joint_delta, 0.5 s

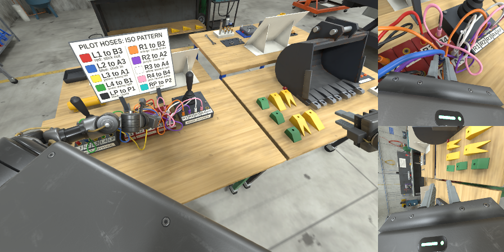R joints 79 65 -88 116 -20 -28 -21, 634 -302 306, 83 35 -44, -20 -56 -81, 27. L joints 2 58 -25 119 -19 -49 -105, 506 401 91, 75 1 -66, 1 -100 -1, 13. Torso joints 806. Base. Head 25 53. Camera 117 31 693, 54 25 -80, 42 -91 0

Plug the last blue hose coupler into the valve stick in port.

R500497500497499500501500 L495481490471527511463487 E500500
